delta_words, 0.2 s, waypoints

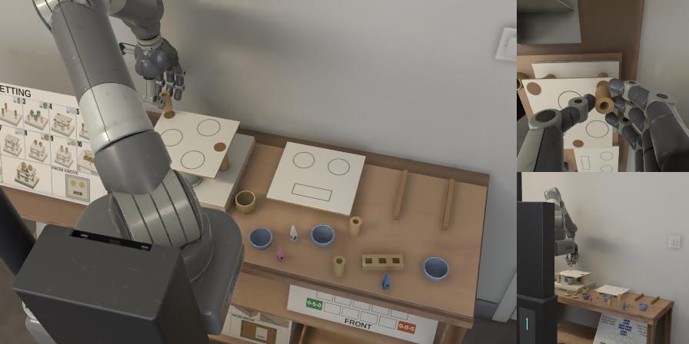R -327 1092 1167, 0 100 0, 38 0 93, 24, tips 0 -23 176, 30 16 177, 0 24 179, -30 16 176. Camera 1302, -6 77 63, 100 7 0

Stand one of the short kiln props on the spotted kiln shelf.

R down 3 away 1 tipaway 0 close 14t500508497i500499500m500486496r500500500
